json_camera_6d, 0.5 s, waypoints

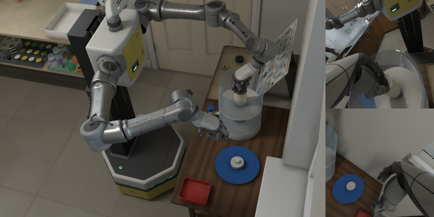R 201 109 1554, 13 63 76, 94 16 -30, 67, tips 12 9 134, 26 92 136, 7 93 136, -11 43 71. L 363 -97 1780, 13 63 76, 93 -34 12, 24, tips 15 -29 134, 27 -69 136, 7 -69 135, -11 -44 66. Base. Camera 2382, -13 -63 -76
{"right": {"position": [0.201, 0.109, 1.554], "rotation": [0.311, -0.757, 0.575, 0.941, 0.161, -0.297], "gripper": 0.067, "thumb": [0.012, 0.009, 0.134], "index": [0.026, 0.092, 0.136], "middle": [0.007, 0.093, 0.136], "ring": [-0.011, 0.043, 0.071]}, "left": {"position": [0.363, -0.097, 1.780], "rotation": [-0.334, -0.698, 0.633, 0.934, -0.335, 0.123], "gripper": 0.024, "thumb": [0.015, -0.029, 0.134], "index": [0.027, -0.069, 0.136], "middle": [0.007, -0.069, 0.135], "ring": [-0.011, -0.044, 0.066]}, "base": [0.000, 0.000, 0.000]}

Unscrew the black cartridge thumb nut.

{"right": {"position": [0.202, 0.108, 1.554], "rotation": [0.311, -0.757, 0.575, 0.941, 0.161, -0.297], "gripper": 0.068, "thumb": [0.012, 0.009, 0.134], "index": [0.026, 0.092, 0.136], "middle": [0.007, 0.093, 0.136], "ring": [-0.011, 0.044, 0.071]}, "left": {"position": [0.363, -0.098, 1.779], "rotation": [-0.954, -0.121, 0.273, 0.264, -0.768, 0.583], "gripper": 0.008, "thumb": [0.017, -0.051, 0.127], "index": [0.024, -0.055, 0.132], "middle": [0.006, -0.060, 0.131], "ring": [-0.011, -0.045, 0.061]}, "base": [0.000, 0.000, 0.000]}
